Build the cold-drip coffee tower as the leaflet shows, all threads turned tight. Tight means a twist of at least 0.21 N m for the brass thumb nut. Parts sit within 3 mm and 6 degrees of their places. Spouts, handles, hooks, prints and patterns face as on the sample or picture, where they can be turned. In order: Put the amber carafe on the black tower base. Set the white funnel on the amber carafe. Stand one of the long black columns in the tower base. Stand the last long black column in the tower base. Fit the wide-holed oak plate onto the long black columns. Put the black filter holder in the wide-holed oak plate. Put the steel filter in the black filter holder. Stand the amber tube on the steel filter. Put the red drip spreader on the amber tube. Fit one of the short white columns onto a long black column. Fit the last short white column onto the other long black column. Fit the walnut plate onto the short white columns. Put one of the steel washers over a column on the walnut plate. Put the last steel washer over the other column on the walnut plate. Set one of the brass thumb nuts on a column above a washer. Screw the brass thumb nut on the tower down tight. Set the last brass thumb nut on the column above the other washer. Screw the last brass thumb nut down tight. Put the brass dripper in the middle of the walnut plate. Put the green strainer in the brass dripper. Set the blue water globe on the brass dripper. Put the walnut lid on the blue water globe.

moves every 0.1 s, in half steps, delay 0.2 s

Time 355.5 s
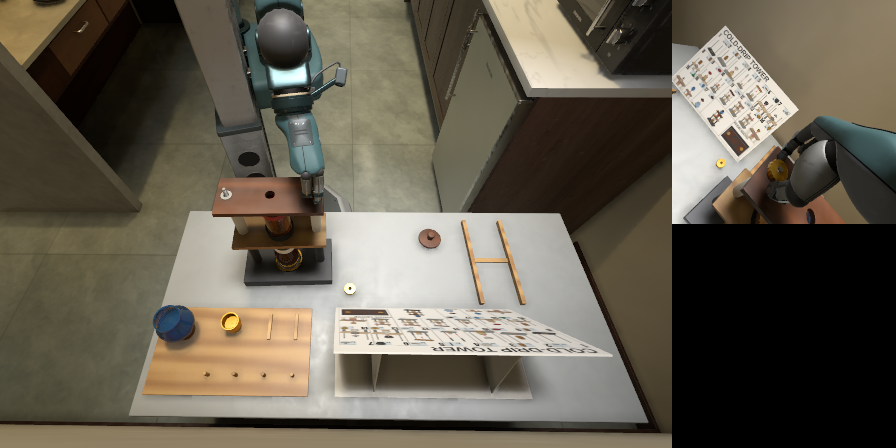C558 R490616340500600500516500401018t509524624i521569626m507545569e470513439

Rt502512499i500489498
Rt511515498i493485495
Rt513516497i491484494
Rt514509499i493488496
Rt514509499i493488496
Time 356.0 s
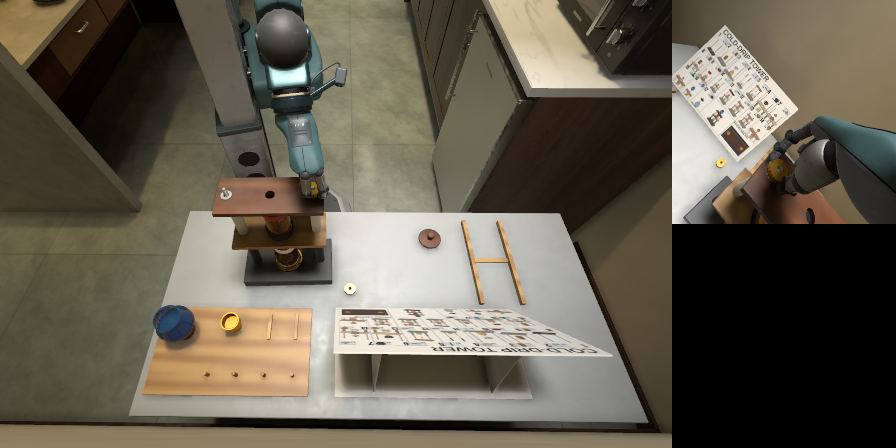C558 R490616340500600500516500401002t500535624i530559625m507545569e470513439

Rt516510498
Rt516511497i493488494
Rt517512496i493487494
Rt518512496i493487494
Rt518514496i494487495
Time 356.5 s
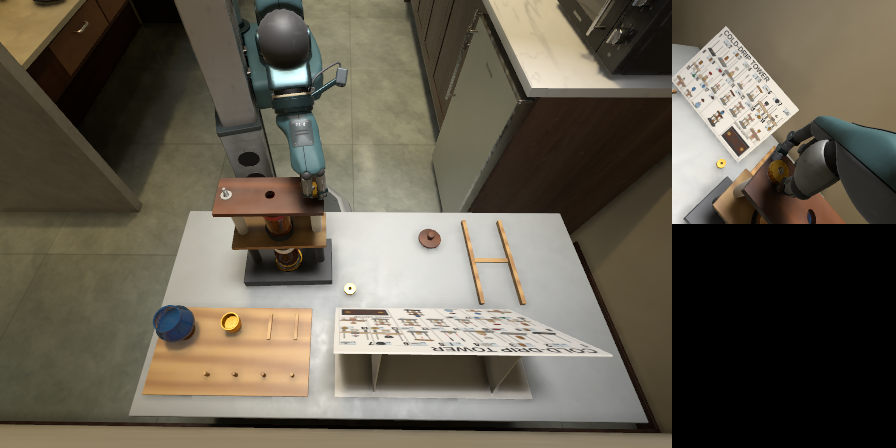C558 R490616340500600500516500401004t500533623i525561625m507545569e470513439

Rt518516496
hold
Rt513512498i499490497
Rt512501500i497500499
Rt512494501i497507500
hold
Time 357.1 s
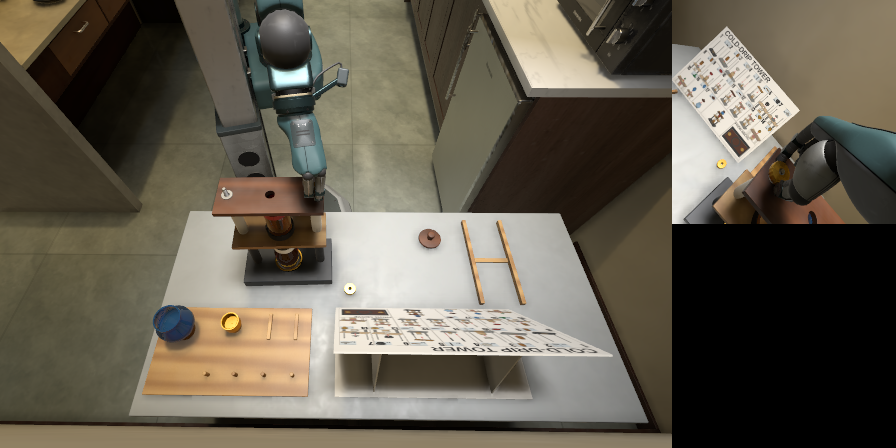C558 R491616340500600500516500401010t503529623i518563625m507545569e470513439

hold
hold
hold
hold
Rm500500502
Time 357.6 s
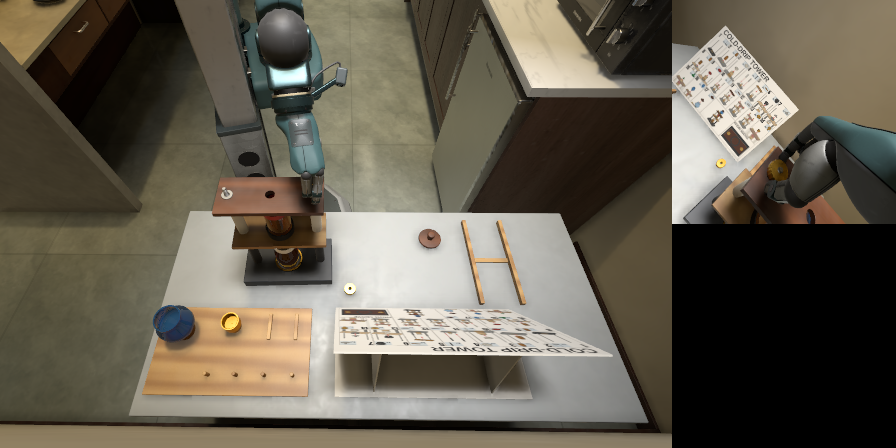C558 R490616340500600500516500401019t514524624i515570625m507545569e470513439

Rt501500500m499500502
hold
Rt501496500i500504500m499500502
Rt500496500m500500502
hold
Rm500500501
Rm500499501
hold
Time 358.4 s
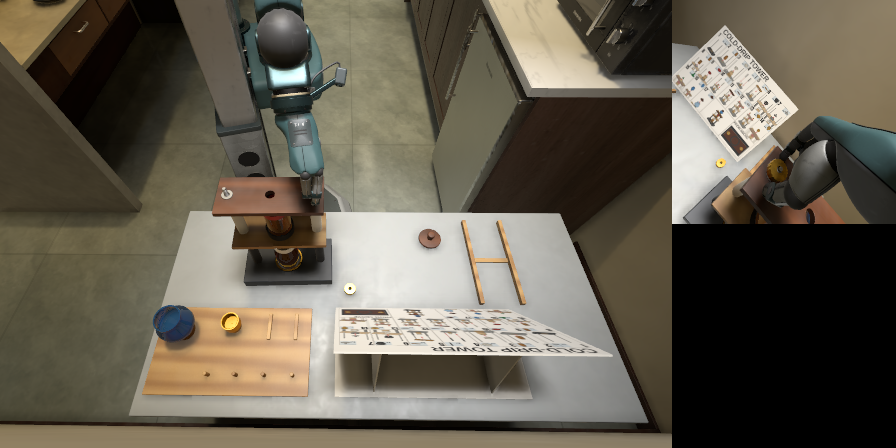C558 R490616340500600500516500401024t515520624i515574625m506544573e470513439

Rm500499501
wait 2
R500480500
R501460501
R508452503500498500500
R516462504500496500500
R527474505500494500500
